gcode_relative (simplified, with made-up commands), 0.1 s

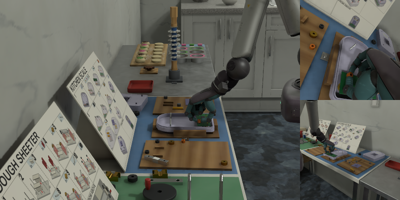R 418 180 36, 5 -1 -100, 100 2 5, 1, tips 18 34 106, 19 57 107, 7 44 64, -10 42 58, -22 41 53. Base. Camera 60 1636 641, 33 -89 -33, -94 -34 -2

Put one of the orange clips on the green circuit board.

G91 G1 X0.1 Y0.0 Z-0.6 A0.0 B0.0 C0.0 S0.1
